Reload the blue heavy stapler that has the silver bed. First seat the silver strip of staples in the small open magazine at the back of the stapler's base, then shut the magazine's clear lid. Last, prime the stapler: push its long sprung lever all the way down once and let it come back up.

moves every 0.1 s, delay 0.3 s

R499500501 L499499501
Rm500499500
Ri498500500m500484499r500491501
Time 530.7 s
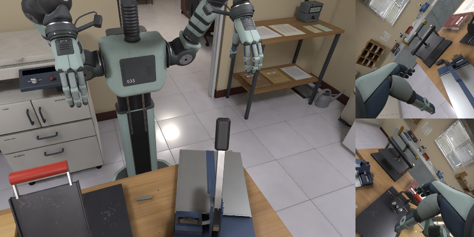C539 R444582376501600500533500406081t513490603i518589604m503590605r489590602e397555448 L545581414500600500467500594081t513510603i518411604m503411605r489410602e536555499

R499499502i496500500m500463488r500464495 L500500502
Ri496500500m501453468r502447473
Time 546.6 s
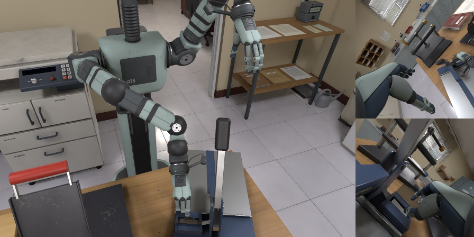C539 R509680360513593466496466406012t512522605i513556605m505536562r491533555e449611425 L545581414500600500467500594081t513510603i518411604m503411605r489410602e536555499

R500486492505504495500
R499492484504502496500
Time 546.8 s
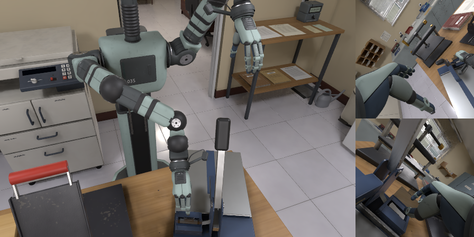C539 R510676360517594470492471405012t512522605i513557605m505536563r491533555e448609425 L545581414500600500467500594081t513510603i518411604m503411605r489410602e536555499

R498499480
R498504481500500499500
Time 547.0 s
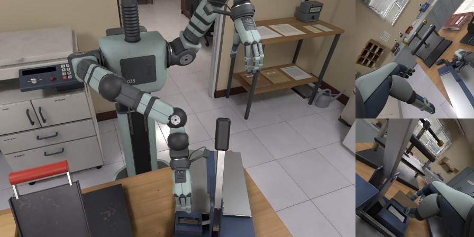C539 R510673358520595474487476404012t512522605i513557605m505536563r491533555e449608425 L545581414500600500467500594081t513510603i518411604m503411605r489410602e536555499

R498509487
R498512495
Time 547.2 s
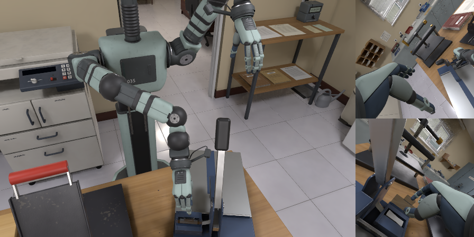C539 R510672353522595476487479403012t512522605i513557605m505536563r491533555e449610425 L545581414500600500467500594081t513510603i518411604m503411605r489410602e536555499

R498512504
R498508510
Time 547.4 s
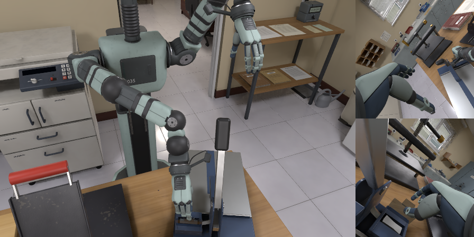C539 R510674350522595476486479403012t512522605i513557605m505536563r491533555e451614426 L545581414500600500467500594081t513510603i518411604m503411605r489410602e536555499

R498504514
R498501517
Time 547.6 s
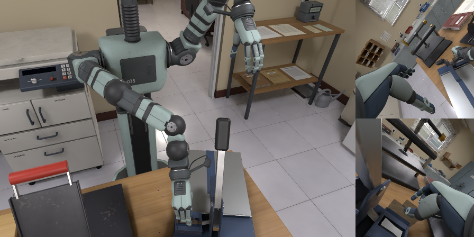C539 R510677350522595476486478403012t512522605i513557605m505536563r491533555e451615426 L545581414500600500467500594081t513510603i518411604m503411605r489410602e536555499

R499502519
R499504519
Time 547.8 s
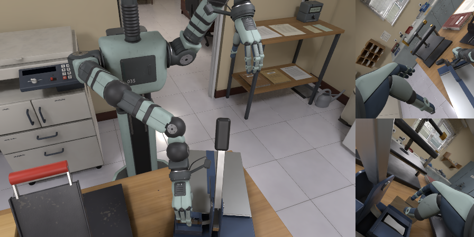C539 R510678352522595476486478403012t512522605i513557605m505536563r491533555e450614425 L545581414500600500467500594081t513510603i518411604m503411605r489410602e536555499

R499508519
R499510518
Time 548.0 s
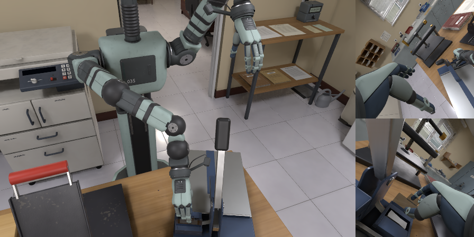C539 R510678356522594475486478403013t512522605i512557606m505536563r491533555e449612425 L545581414500600500467500594081t513510603i518411604m503411605r489410602e536555499

R499513515501500500500
R499514512
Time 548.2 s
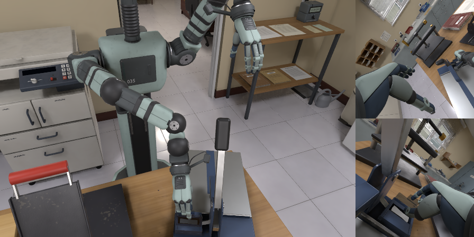C539 R511679359522594475486478403013t512522605i512557606m505536563r491533555e449612424 L545581414500600500467500594081t513510603i518411604m503411605r489410602e536555499

R499513509
R499510506
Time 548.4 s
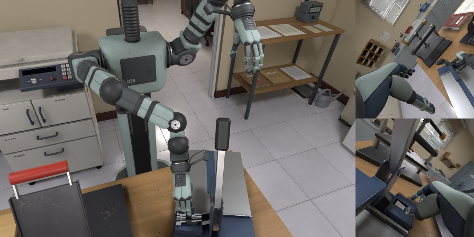C539 R511682363522594475486478403013t512522605i512557606m505536563r491533555e449612424 L545581414500600500467500594081t513510603i518411604m503411605r489410602e536555499

R499507504
R499505503i500499499
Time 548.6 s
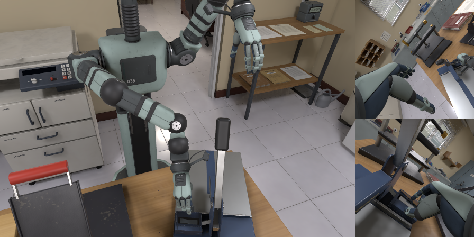C539 R511685365522595476486479403013t512522605i512557606m505536563r491533555e449614424 L545581414500600500467500594081t513510603i518411604m503411605r489410602e536555499

R499504502
R498503501
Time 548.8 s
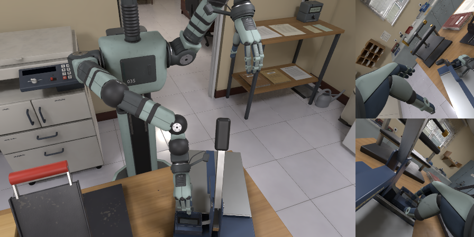C539 R511687366522595476486479403013t512522605i512557606m505536563r491533555e449615425 L545581414500600500467500594081t513510603i518411604m503411605r489410602e536555499

R498503501
hold
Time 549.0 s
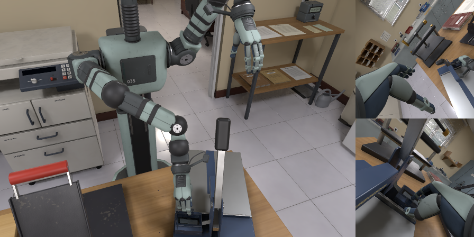C539 R511688366522595476486479403013t512521605i513557605m505536563r491533555e450616425 L545581414500600500467500594081t513510603i518411604m503411605r489410602e536555499

hold
R497493504t500497500i500502501
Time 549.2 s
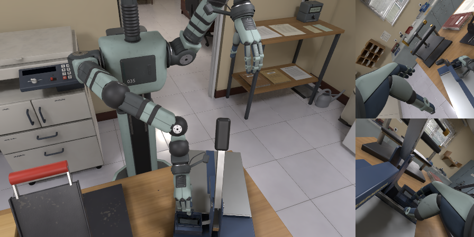C539 R511688366522594476486478403013t512521605i513558605m505536563r491533555e450616425 L545581414500600500467500594081t513510603i518411604m503411605r489410602e536555499

R496484507t500494500i500506501
R495472510500499499500t500491500i500510500
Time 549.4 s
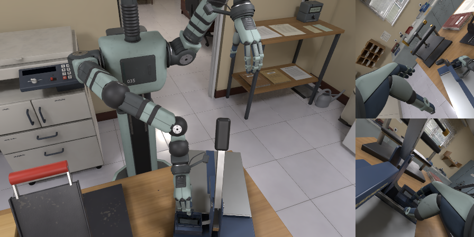C539 R511688366522594476486478403013t512521605i513558605m505536563r491533555e450616425 L545581414500600500467500594081t513510603i518411604m503411605r489410602e536555499

R493464515500497499500t500489500i500511500e485474493
R490457520501494498500t500488500i500511500e475468490
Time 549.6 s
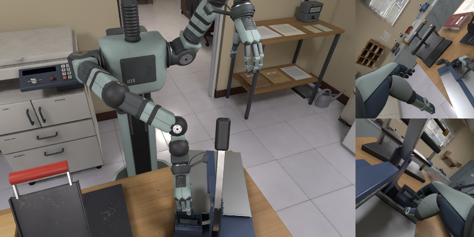C539 R511687367522595476486479403015t512520605i513559605m505536563r491533555e449613424 L545581414499600500467500594081t513510603i518411604m503411605r489410602e536555499

R489453523501491497500t500488500i500510500e469465490
R489450524501489496500t500488500i500510500
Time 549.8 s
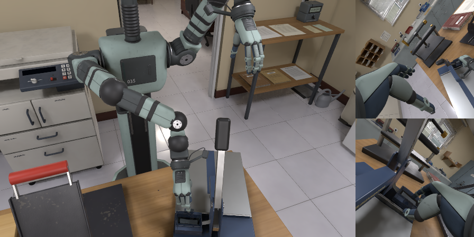C539 R511681369523594476488479403024t512515605i513565605m505536563r491533555e446607423 L545581414499600500467500594081t513510603i518411604m503411605r489410602e536555499

R491449524502488495500t500489500i500510500
R493447523502488495500t500491499i500508499
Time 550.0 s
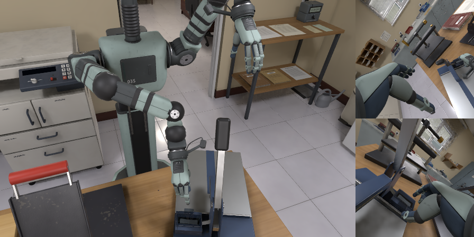C539 R509671374526594478492479403034t512507605i512572606m505536563r491533555e439600421 L545581414499600500467500594081t513510603i518411604m503411605r489410602e536555499

R496446521501488496500
R500445518501488496500
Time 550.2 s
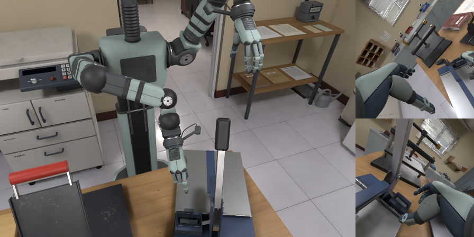C539 R507661378531593480500479402045t512500605i512579606m505536563r491533555e432592420 L545581414500600500467500594081t513510603i518411604m503411605r489410602e536555499

R504445516502487496500t500499500e475481504
R505445514502487495500e478485504
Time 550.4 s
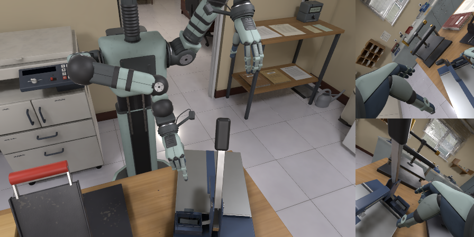C539 R507650383536592484507480402053t512494604i512584605m505536563r491533555e425586421 L545581414500600500467500594081t513510603i518411604m503411605r489410602e536555499

R506445513501488495500e482486505
R510450511501488495500
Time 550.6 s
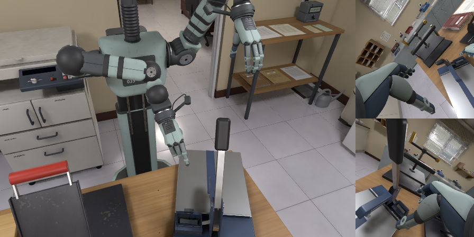C539 R507638386540591487515480403053t512493604i512582606m505536563r491533555e420581422 L545581414500600500467500594081t513510603i518411604m503411605r489410602e536555499

R516459509501488495500
R524475505501489496500
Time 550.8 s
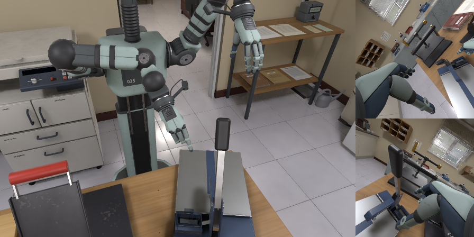C539 R509627389544590492523480405054t512493604i512582606m505536563r491533555e416578423 L545581414500600500467500594081t513510603i518411604m503411605r489410602e536555499

R530490502501491497500
R531501501501493497500
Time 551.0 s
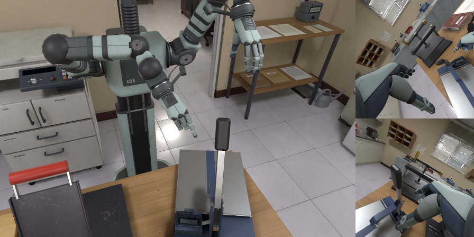C539 R511617391547588497531480407054t512493604i512582606m505536563r491533555e415576425 L545581414500600500467500594081t513510603i518411604m503411605r489410602e536555499

R527506503500494497500
R516511510500496498500
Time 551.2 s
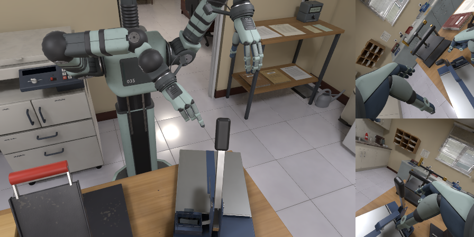C539 R517612392550587501537479409054t512493604i512582606m505536563r491533555e418576425 L545581414500600500467500594081t513510603i518411604m503411605r489410602e536555499

R506514518501498500500
R501516525i500504499
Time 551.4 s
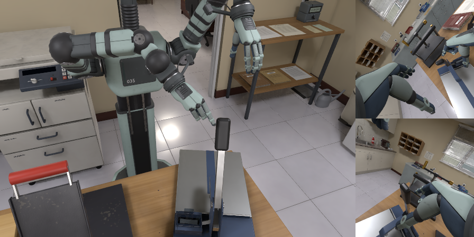C539 R524613392551586504541479411054t512493604i512582606m505536563r491533555e422578425 L545581414500600500467500594081t513510603i518411604m503411605r489410602e536555499

R500517528502499501500i500504499
R500521530502498501500i500504499
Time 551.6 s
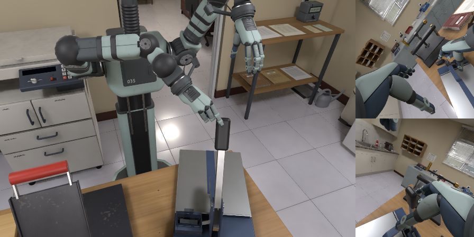C539 R527615394552585505543479412054t512493604i512582606m505536563r491533555e423579424 L546581414499600500467500594081t513510603i518411604m503411605r489410602e536555499

R500524532503498502500
R500528532503498502500i501500500e508509497
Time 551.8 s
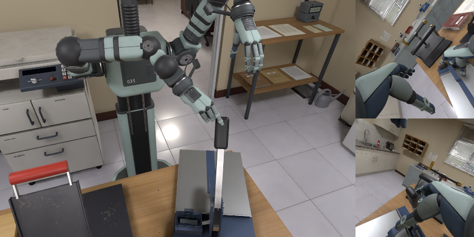C539 R527619399551586506544480412055t512493604i512584605m505536563r491533555e424579425 L545581414500600500467500594081t513510603i518411604m503411605r489410602e536555499

R500529531503498502500e510512496
R500530529503498502500i501498501
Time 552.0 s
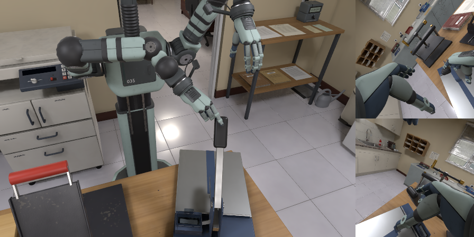C539 R528623406551586508545482413057t512493604i512587604m505536563r491533555e425580424 L545581414500600500467500594081t513510603i518411604m503411605r489410602e536555499

R499530525503498502500
R499528520502498502500i500496501
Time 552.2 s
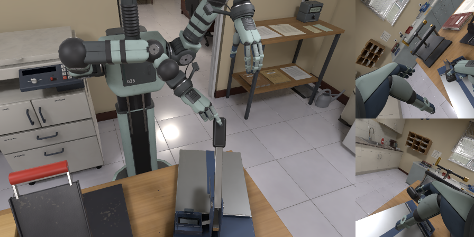C539 R528629412549586511546484413057t512493604i512588604m505536563r491533555e426582424 L545581414500600500467500594081t513510603i518411604m503411605r489410602e536555499

R499524517502498502500
R499520512i500495501
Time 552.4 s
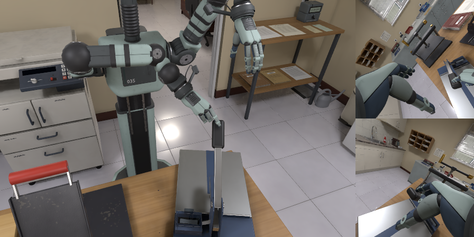C539 R528635418548587513548487413057t512493604i513589604m505536563r491533555e429584423 L545581414500600500467500594081t513510603i518411604m503411605r489410602e536555499

R498518509502499501500
R498514507i500496502
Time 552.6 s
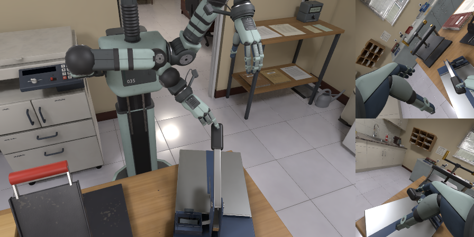C539 R529642423546587516549489414056t512493604i513587604m505536563r491533555e430586423 L545581414500600500467500594081t513510603i518411604m503411605r489410602e536555499

R499511506
R499509505
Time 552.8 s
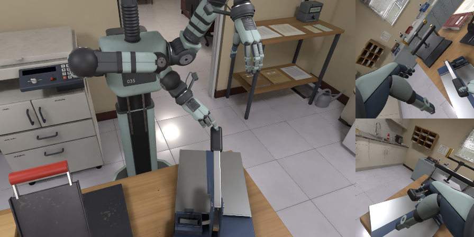C539 R529645424546587516550490414056t512493604i513587604m505536563r491533555e431587422 L545581414500600500467500594081t513510603i518411604m503411605r489410602e536555499

R499509505501499501500i500493502
R500509503
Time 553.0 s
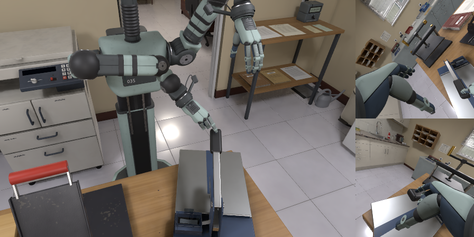C539 R529647425546587517550491414057t512493604i513588604m505536563r491533555e432588422 L545581414500600500467500594081t513510603i518411604m503411605r489410602e536555499

R500508502i499489503
Ri499487504
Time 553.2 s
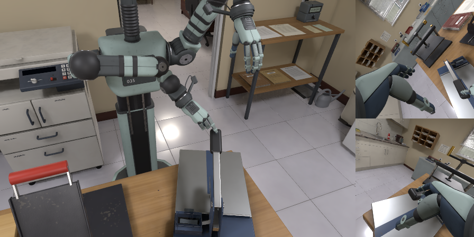C539 R528648426547587516550489414058t512493604i513591603m505536563r491533555e432588422 L545581415500600500467500594081t513510603i518411604m503411605r489410602e536555499

Ri499486504
R500506502i499484504
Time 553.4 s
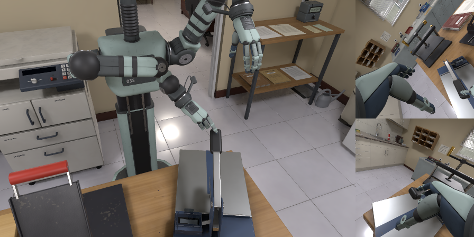C539 R528648426547587516550489414059t512493604i514592603m505536563r491533555e432588422 L545581414500600500467500594081t513510603i518411604m503411605r489410602e536555499

R501499498502500503500i499484504
R501490494i498483504
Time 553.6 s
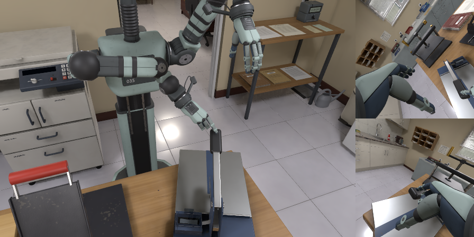C539 R528648426547587516550489414058t512493604i514591603m505536563r491533555e432588422 L545581414500600500467500594081t513510603i518411604m503411605r489410602e536555499

R501480488501500502500i498485503
R499469483500501501500e491491501
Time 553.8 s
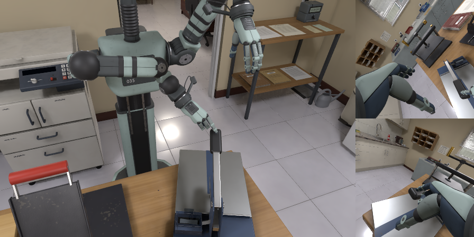C539 R529647425546587516549490414055t512493604i513585605m505536563r491533555e432588422 L545581414500600500467500594081t513510603i518411604m503411605r489410602e536555499

R498463477498501499500i500497500
R497461472497502498500i500501499
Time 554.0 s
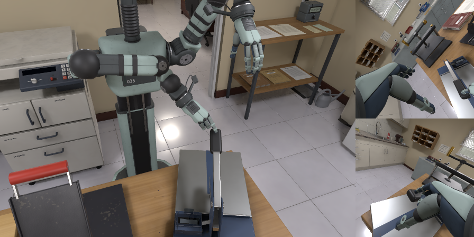C539 R529643422545588516550490414051t512493604i512576607m505536563r491533555e431586423 L546581414499600500467500594081t513510603i518411604m503411605r489410602e536555499

R498464468497502498500i500503499
R499467467497502498500
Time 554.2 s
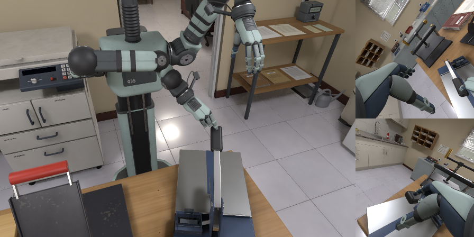C539 R529635417546588514549488413050t512493604i512575607m505536563r491533555e429584423 L545581414500600500467500594081t513510603i518411604m503411605r489410602e536555499

R499472466497502498500
R499475468498502498500i501500500
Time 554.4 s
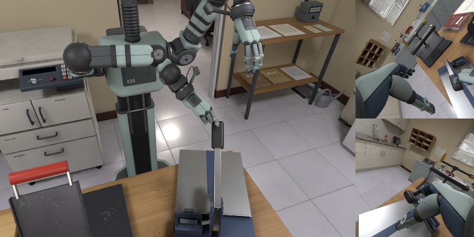C539 R529630412547587512547487413051t512493604i512576606m505536563r491533555e427582424 L545581414500600500467500594081t513510603i518411604m503411605r489410602e536555499

R498478472498501498500
R496479476
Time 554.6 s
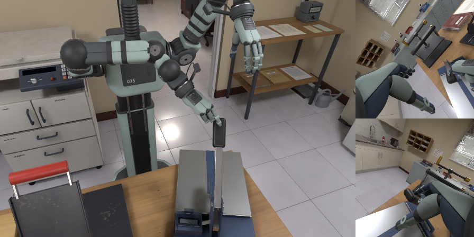C539 R528623402549587509546484413052t512493604i512578606m505536563r491533555e426580424 L545581414500600500467500594081t513510603i518411604m503411605r489410602e536555499

R489481482498501499500i501498501
R481483487
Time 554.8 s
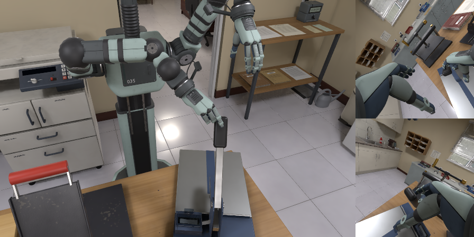C539 R528619397549587508545483412052t512493604i513578606m505536563r491533555e425579425 L545581414500600500467500594081t513510603i518411604m503411605r489410602e536555499

R472486494i500497501e476498494
R466488499i500497500
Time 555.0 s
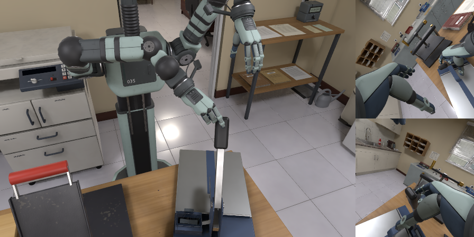C539 R527615393550586507545481412052t512493604i513579606m505536563r491533555e424578425 L545581414500600500467500594081t513510603i518411604m503411605r489410602e536555499

R460489503i500499500
R458490506i499507499
